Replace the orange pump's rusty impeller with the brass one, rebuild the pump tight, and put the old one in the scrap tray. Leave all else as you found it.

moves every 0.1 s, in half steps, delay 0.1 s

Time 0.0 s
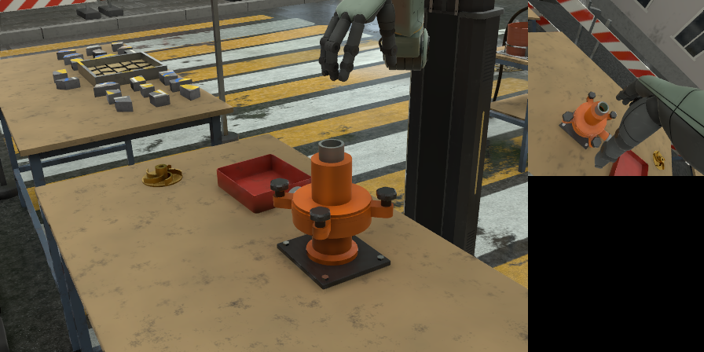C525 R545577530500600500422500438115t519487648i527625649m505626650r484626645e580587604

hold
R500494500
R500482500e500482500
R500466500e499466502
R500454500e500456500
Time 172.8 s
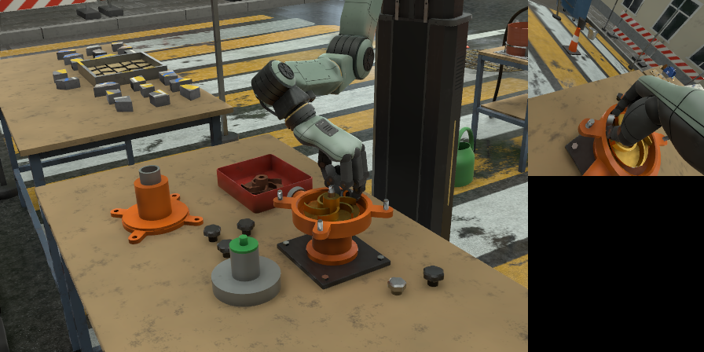C525 R535639524512599498580489441011t519535649i521577650m508553590r487549580e547592611

Rt501507498i501493498m500499496r500500496
hold
Rt501506499m500500496r500500496
Rt501505499i501496499m500500496r500500497
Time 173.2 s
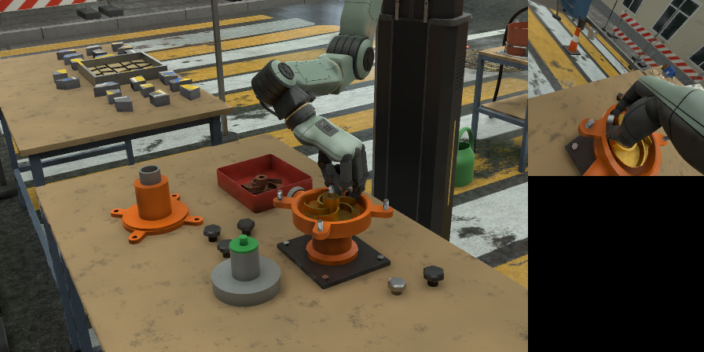C525 R535639524512599498580489441009t519535648i521576650m508552586r487549576e547592611

Rm500500496r500500497
Rm500500496r500501497
R500498500m500500497
R500494500
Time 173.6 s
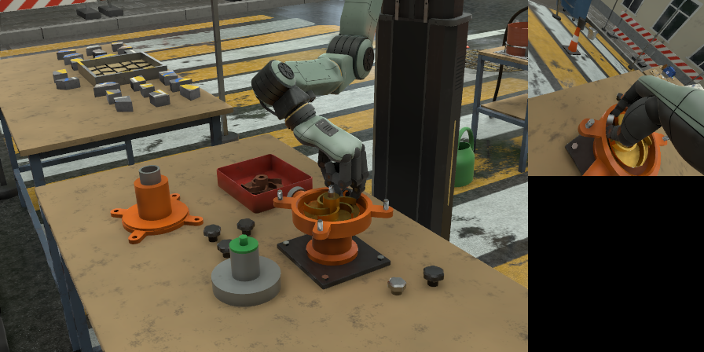C525 R535639524512599498580489441010t519535648i521576650m508552582r487549572e547592611

R500490500m500501498r500501498
R500488500500498500500
R499484502
R501480503497500501500
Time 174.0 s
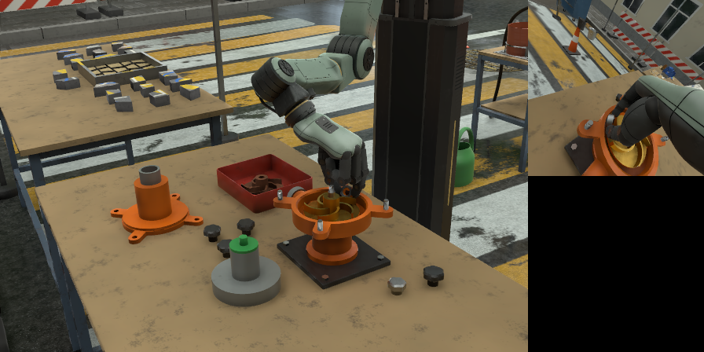C525 R535637524512599498580489441010t519535648i521576650m508553579r487550570e547592611

R502478501496502505500
R504478502491502509500
R503476504487504514500
R505478504486504515500
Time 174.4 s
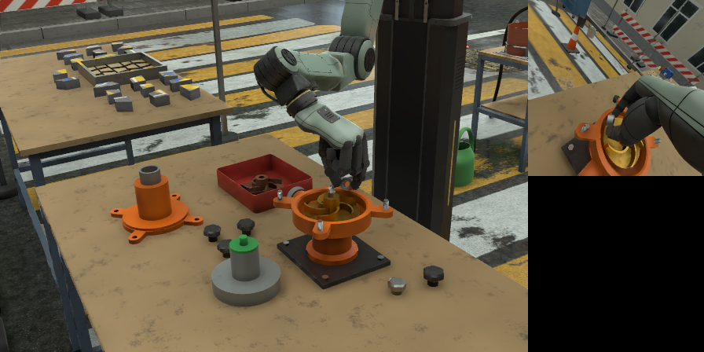C525 R535632524507600493580490441010t519535648i521576650m508553579r487550570e550595615

R505480504483504516500
R502482501482504518500m500500499
R499484497481506520500
R498486495480506519500
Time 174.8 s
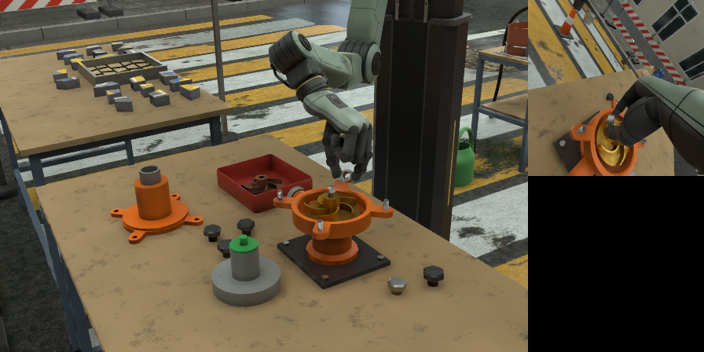C525 R535628524493598480579493439010t519535648i521576650m508553579r487550570e555599622

R496490494479504521500
R495490491479504521500
R494492490479506521500
R491494487478506523500
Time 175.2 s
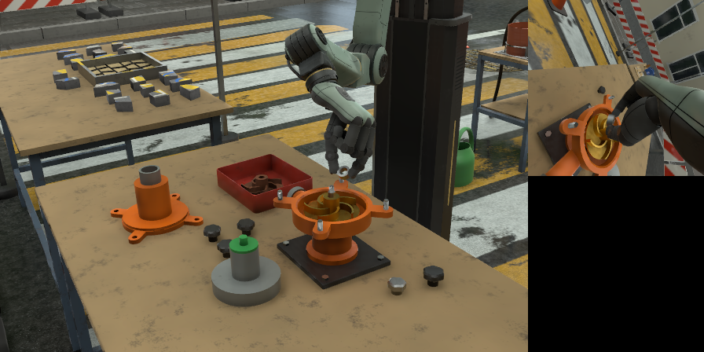C525 R534626522479592467578495437010t519535648i521576650m508553578r487550570e559601627

R491498487478506523500t501506499i500495499
R493500488479506521500
R493502488479504521500t501507498i500494498m500500499r500501499
R491502487479504521500t501505499i501495499
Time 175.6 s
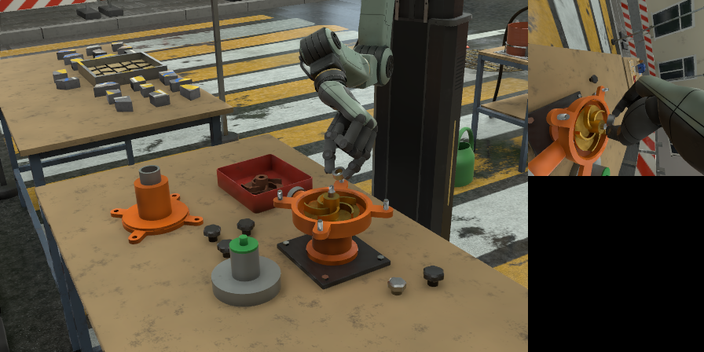C525 R531624518461579453575497434010t519536648i521576650m508553578r487550570e566604636

R493502488480506519500i501494499
R494502490482506518500i501495499
R495504493483504516500t501506498i501494498
R498504495486502515500t501505499i501495499
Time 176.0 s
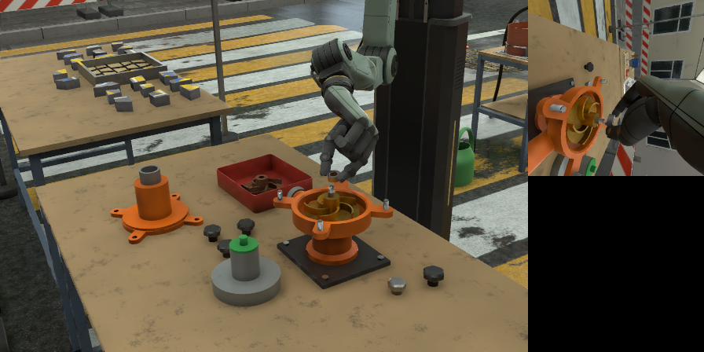C525 R529624515449566444573498431010t520535648i521576650m508553577r487551569e569605642

R499502497489502513500i500496499m500500501r500499500
R500502500492502507500
R500502500494502504500
R501500498496500503500
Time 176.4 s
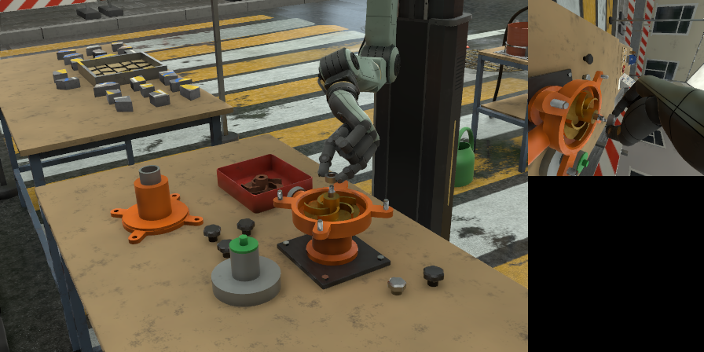C525 R528624515443557441572498430010t520535648i521576650m508553578r487551569e571605645

hold
R500500500
hold
hold
R502504501
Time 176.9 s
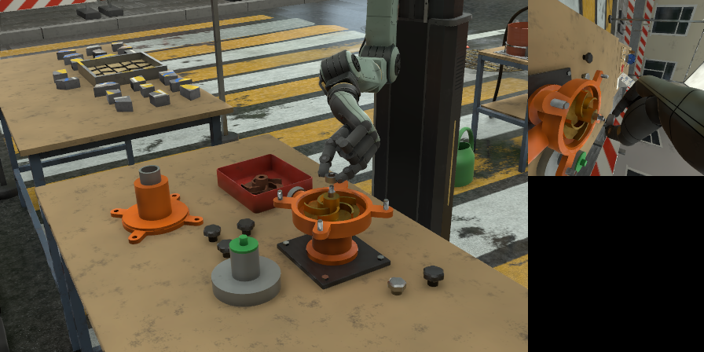C525 R528624514443556440572499430010t520535648i521576650m508553578r487550569e571605645

R502510501
R499512502
R499512502
R500510500
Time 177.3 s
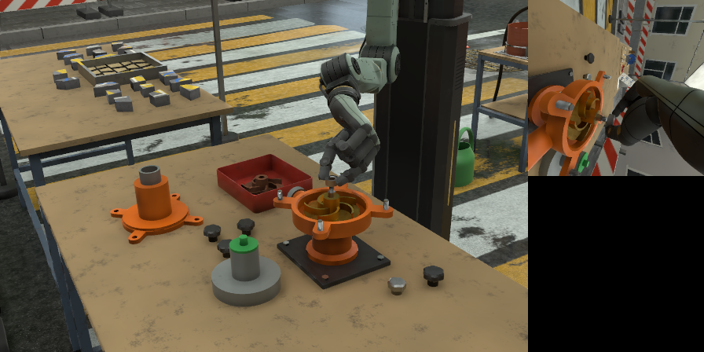C525 R528627515443556440572498430010t520535648i521576650m508553578r487550569e571606645

R500510500t500505499i501495499r500500501
R500510500
R500510500
R500510500
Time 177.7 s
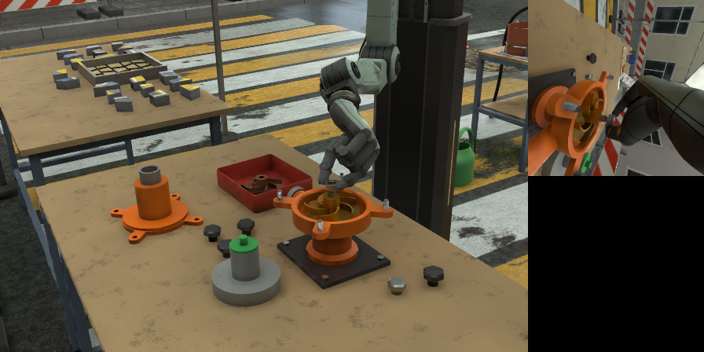C525 R528629515443556440572499430010t520535648i521576650m508553578r487550570e571606646

R502512501
R502510501
R500510500
R500510500
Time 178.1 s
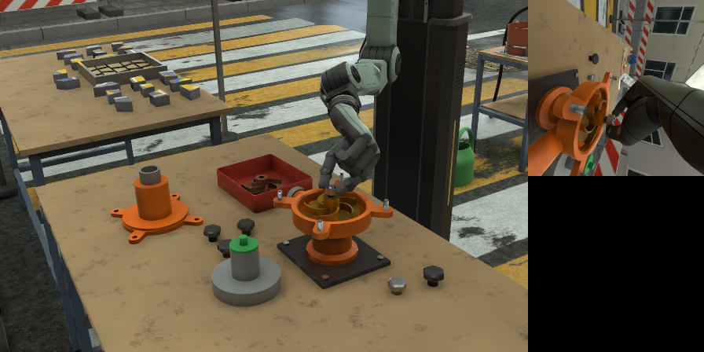C525 R528632515443556440572498430010t519535648i521576650m508553578r487550570e572606646

R500510500
R500506500
hold
hold
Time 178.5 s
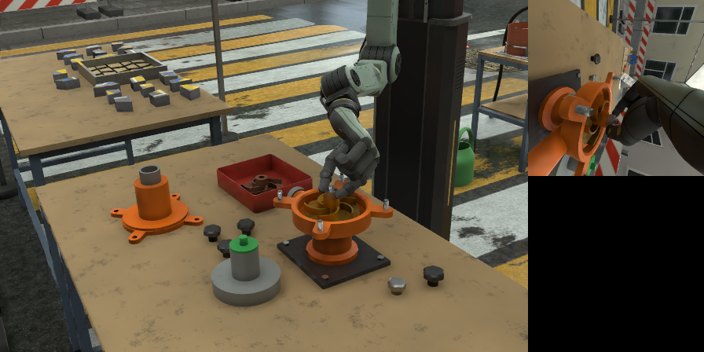C525 R528633515443556440572498430010t519535648i521576650m508553578r487550570e572606646

Rt500503499i500497499
Rt501500500i500499500
Rt500499500i500501500
hold
Rt500499500i500501500
Rt500499500i500502500
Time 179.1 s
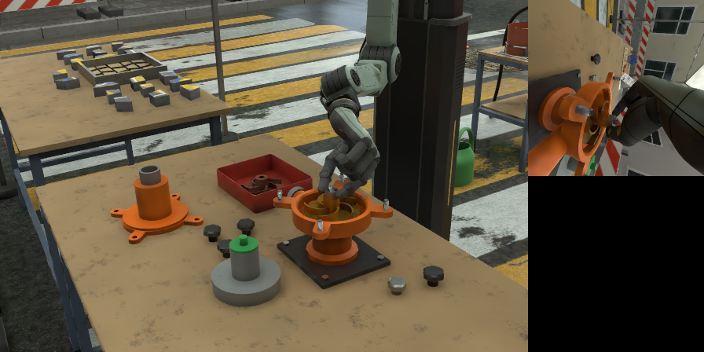C525 R528633515443556440572498430012t519534648i521577650m508553578r487550570e572606646

Rt500495500i499505500
Rt500492500i499508500m500500502r500499505
Rt500494500r500499506
Rm500497506r500499506
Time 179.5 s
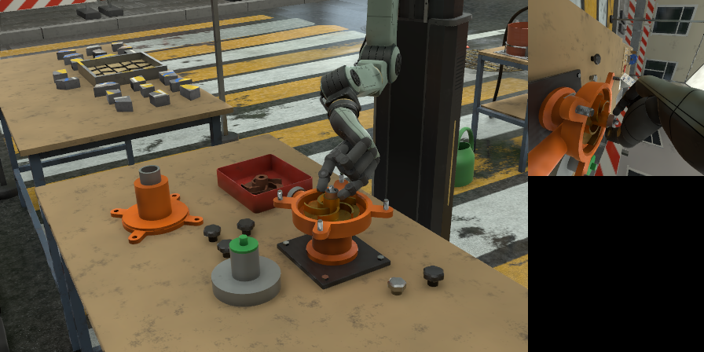C525 R528633515443556440572499430021t519528649i520584650m508553579r487550573e572606646

Rm500499509r500499505
hold
R500496500m500500503
R500490500m500501502r500500501
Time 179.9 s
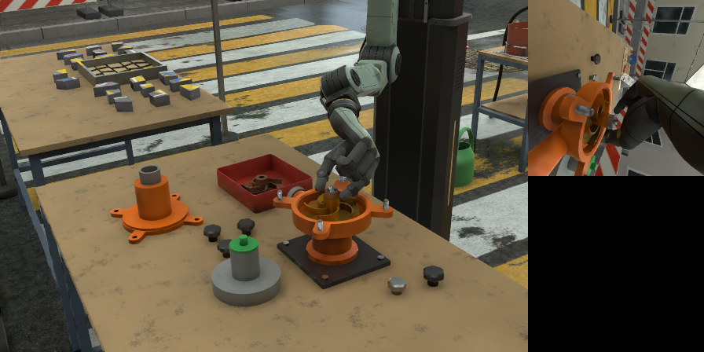C525 R528633515443556440572499430023t519527648i520586650m508552588r487548579e572606646

R500480500501502498500
R503472499505504494500
R504464497509506487500
R504458495514508480500
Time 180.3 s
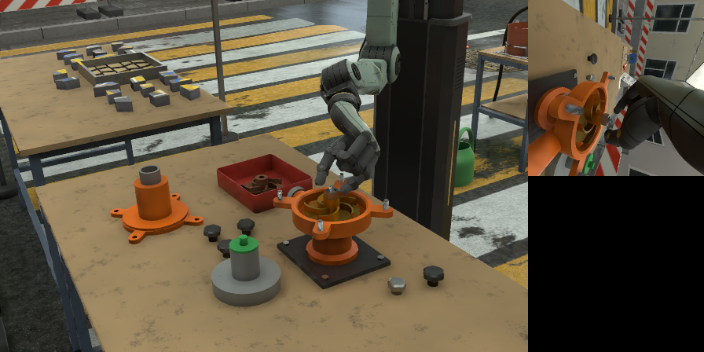C525 R529628515444559443570498429024t519526648i520586650m508553589r487549579e571605644

R504458495516510477500
R506464496515510478500
R505476498512506486500
R503488499
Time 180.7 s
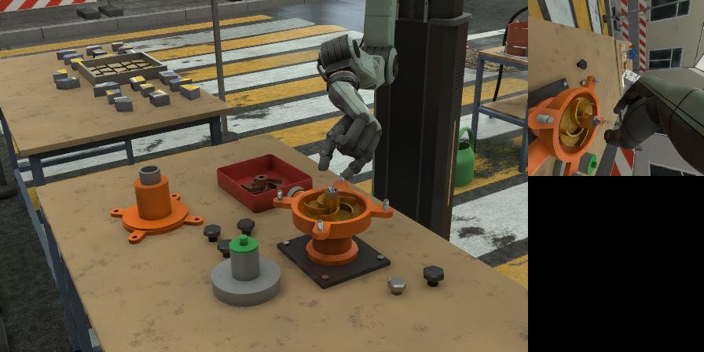C525 R530620514450573453565495424024t519526648i520586650m508553589r487549579e568604636

hold
R498500499501500498500
R498500499
hold
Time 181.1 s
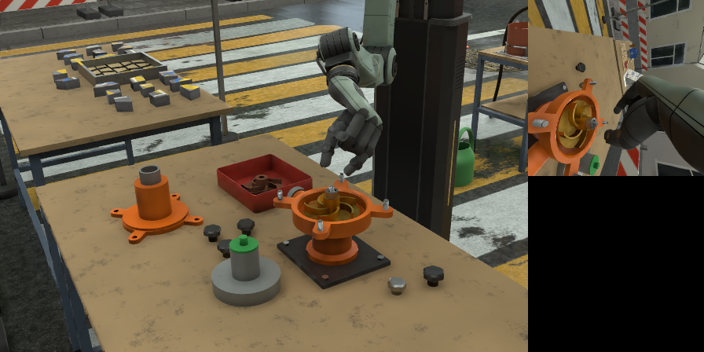C525 R530620514452575455564495424024t519526648i520586650m508553589r487549579e567604635

Rt500499500i500502500m500500501
Rt500491502i501512502m499501511
Rt500477502i502521502m497517541
Rt501467500i506529500m496547555
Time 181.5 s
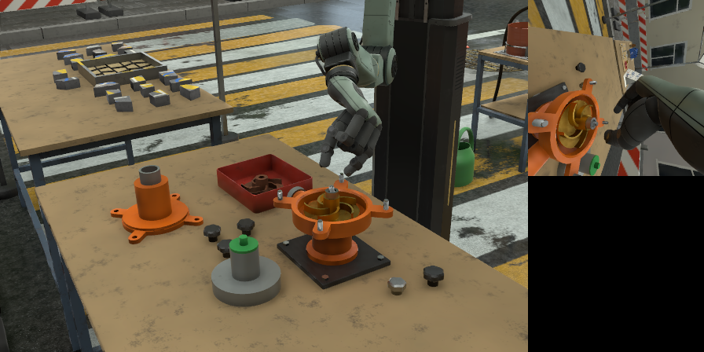C525 R530620514452575455564495424027t519524649i520590651m508552592r487549579e567604635

Rt501472498i507527497m499566545
Rt501482497i508518497m502548521
Rm504528502
Rt500497499m502513499
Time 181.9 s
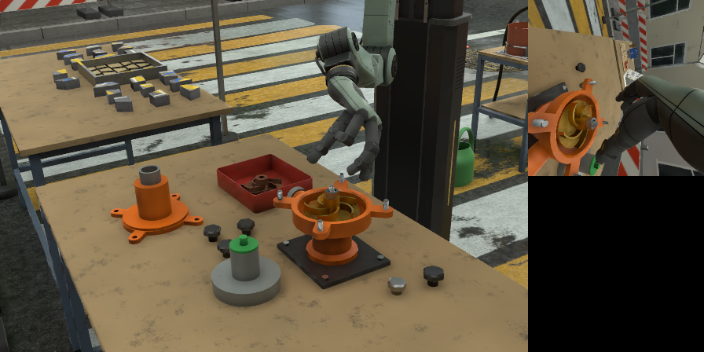C525 R530620514452575455564495424109t520490648i528623650m506613651r487549579e567604635

hold
hold
R507500490502504496500t500507501i501497500m500493500
R514498476504508493500t500511501i501494500m500489500
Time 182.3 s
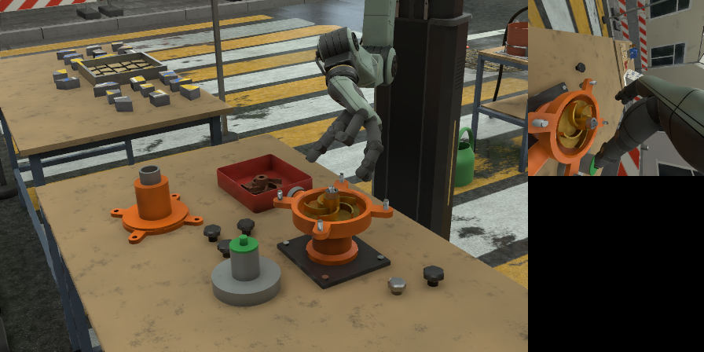C525 R530620514452575455564495423115t520487648i530623650m508625650r487549579e567604635

R520498463504514487500t500513501i500492500m500488500
R525500454506518483500t499511500i500493499m500489500
R526496452507518481500t499511500i500492499m500489500
R527496455507518481500t500511500i500491500m500489501
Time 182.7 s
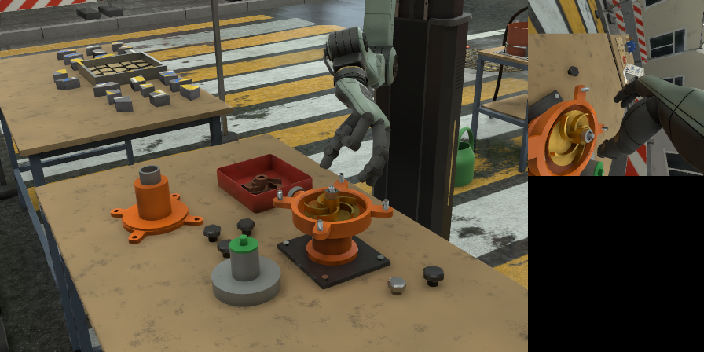C525 R535620506456582464554492416089t520503649i531613650m508610650r487549579e566601625

R526498457507518481500t500511500i500490500m500489500
R523498458507518481500t500511500i500490500m500489500
R520498459507518481500t500510500i500489500m500489500
R519502461507518481500t500509500i500489500m500494500
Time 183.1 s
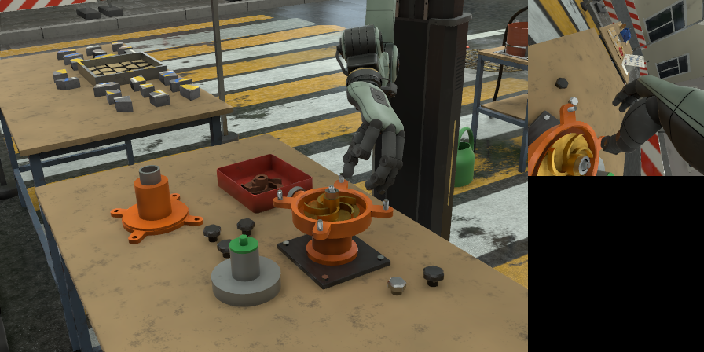C525 R540620498463589473542491410066t519514649i531602650m508598650r487549579e565598617

R518512464507516481500t500507500i500489500m500495500
R517526466507516481500t500502500i500495500m500496500
R518542469507518481500t500502500i500496500
R514556471506518483500t500502499
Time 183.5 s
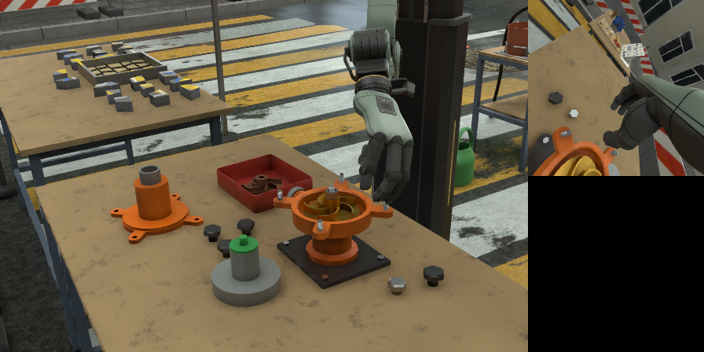C525 R545624489475595485526492404046t519523649i531589650m508589650r487549579e565593606

R511564474506518483500t500500499
R511568477507518481500t500501500
R511566478507518481500
R507558481506518483500t500500501
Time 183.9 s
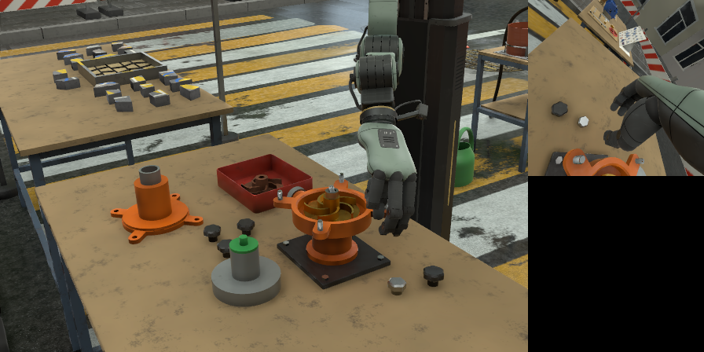C525 R548639484487599494511495401044t519524648i531587650m508588650r487549579e564590600

R504544487505516485500
R503530490504514487500
R500516496503510488500
R499506497502508492500
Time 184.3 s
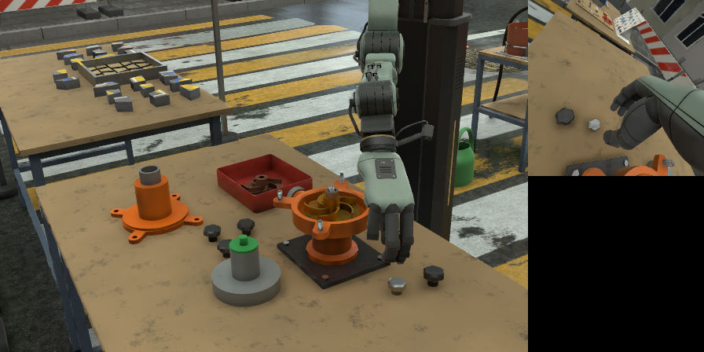C525 R550648481498600500499500400044t519524649i531587650m508588650r487549580e563587596

hold
hold
hold
R509518500
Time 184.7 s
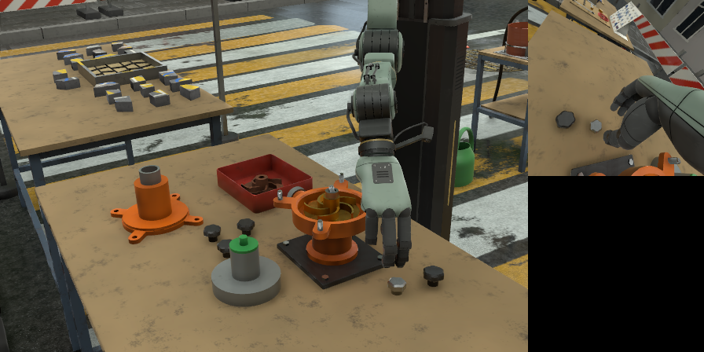C525 R550648481500600500496500400044t519524649i531587650m508588650r487549579e563587595

R516540499
R517558502
R513564500
R506556501
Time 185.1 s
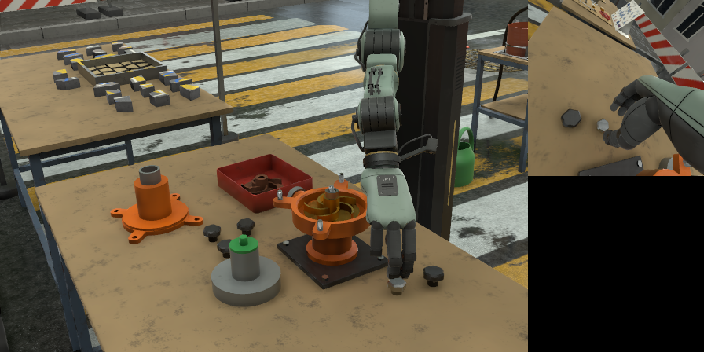C525 R553658481500600500497500400044t519524649i531587650m508588650r487549579e564586594

R500538500
R498518499
R500504500
hold
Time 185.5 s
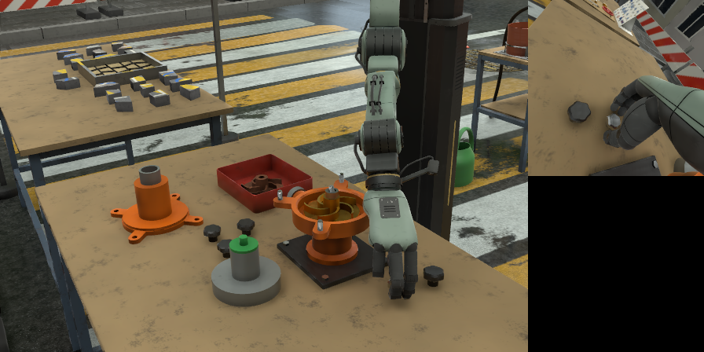C525 R553665481500600500497500400044t519524649i531587650m508588650r487549579e564585593

hold
Rt500503500i500497500m500498500
Rt500506500i500494500m500495500
Rt500509500i500491500m500491500
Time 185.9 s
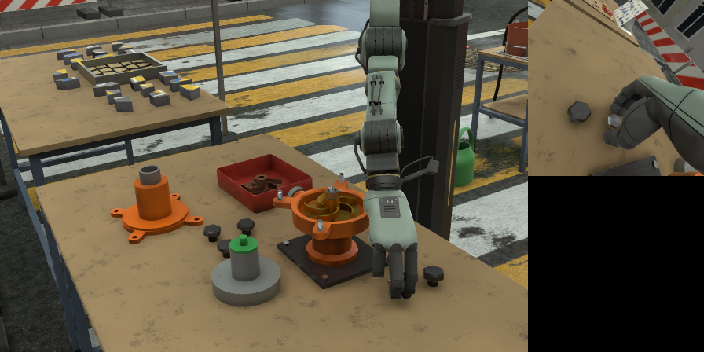C525 R553665481500600500497500400039t519527649i531585650m508586650r487549579e564585593

Rt500511500i500490500m500490500
Rt500505500i500494500m500495500
Rt500501499i500498499m500499499
Rt501509497i499496498m500497498r500500499
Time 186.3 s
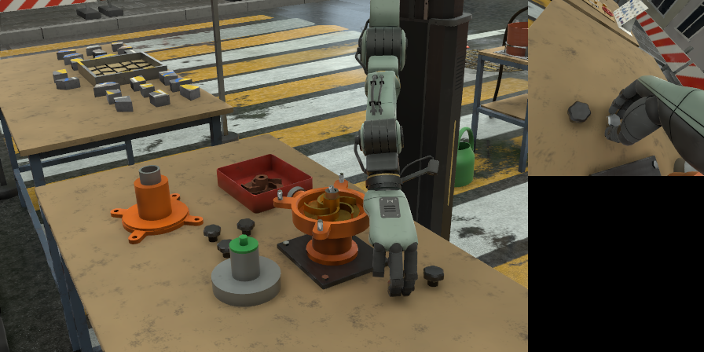C525 R553664481500600500497500400028t519531650i531578651m508579650r487549580e564585593

Rt502516495i499493497m500493497r500500496
R500496500t502521494i499490497m500491497
R500480500r500500496
R499460502500496500500r500500497
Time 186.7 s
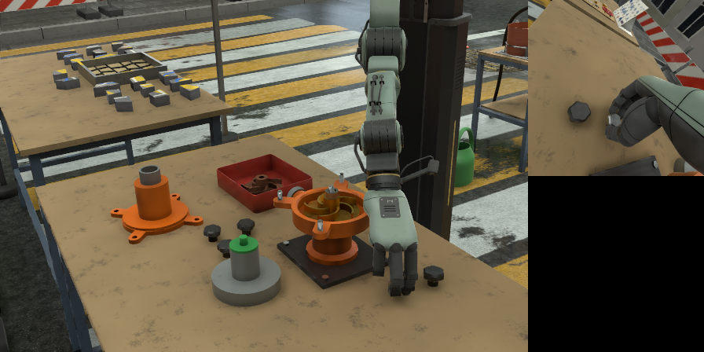C525 R553663481500600500497500400025t520534648i531578650m508579650r487549575e564585593

R496438505500486500500t502518495r500500497
R491422509500476500500r500500497
R485416517500468500500r500501497
R481416526500462500500
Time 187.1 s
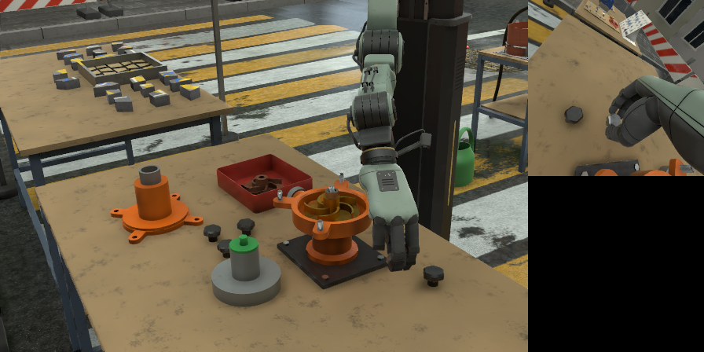C525 R552650482500600499509499400025t520534648i531578650m508579650r487549572e563587596

R472418535500460500500r500501497
R464420542503458499500
R457424550503460499500
R452428557503466499500r500501498
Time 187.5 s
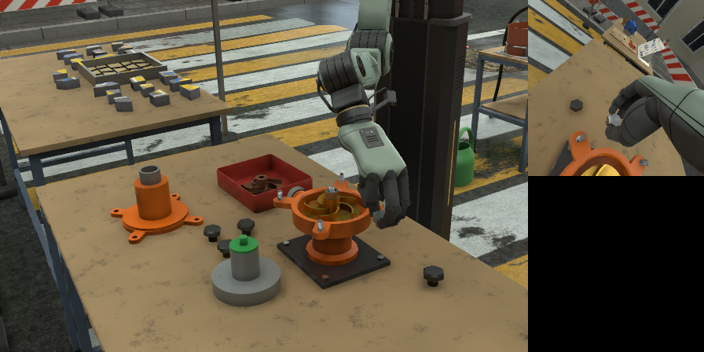C525 R544630492499600499542499409025t520534648i531578650m508579650r487550569e555587598

R449436562503480499500
R449442564
R451456563503498499500
R455470556
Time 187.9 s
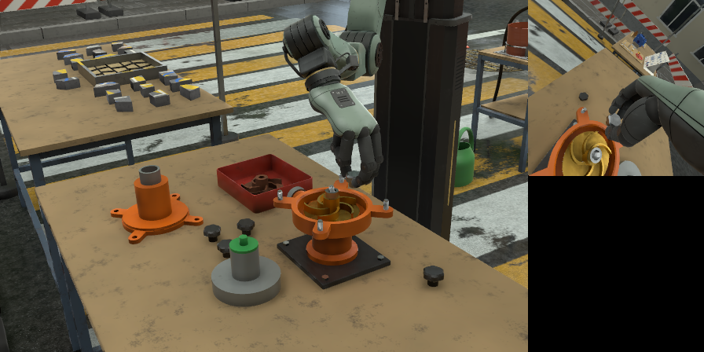C525 R534618506500600499550499413025t520534648i531578650m508579650r487551567e550589603

R463496544
R472516533
R483528521
R493530510
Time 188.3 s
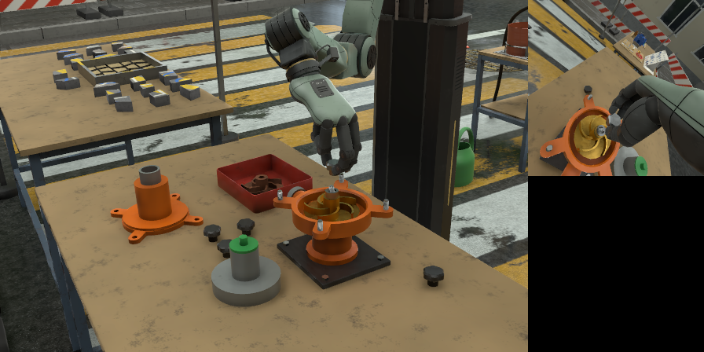C525 R527620513500600500550500413025t520534648i531578650m508579650r487551567e548591608

R496518503
hold
hold
R500500500
hold
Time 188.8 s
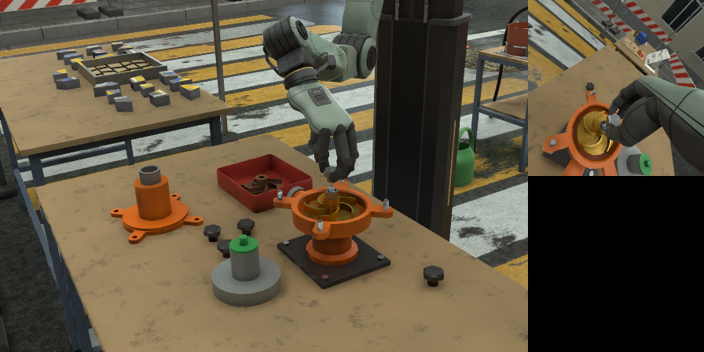C525 R527622514500600500550500413025t520534648i531578650m508579650r487551567e548591608

R500502500
R500506500
R500508500
R500508500
R500508500
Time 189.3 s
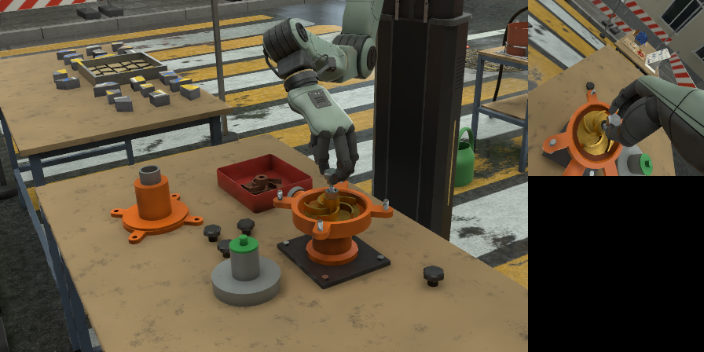C525 R527623513500600500550500413025t520534648i531578650m508579650r487551567e549591608

R500508500
R500508500
R500508500500504500500
R499504502500526500500
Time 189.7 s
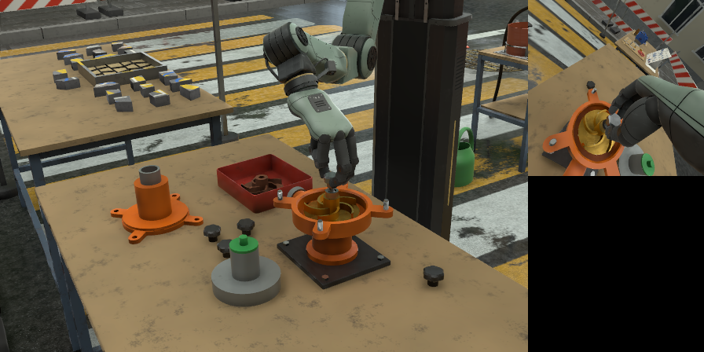C525 R527625513500600500550500413025t520533648i531578650m508578650r487551567e549592609

R502502501498550499500
R503500499500564500500
R503500499500570500500
R500500500499570502500
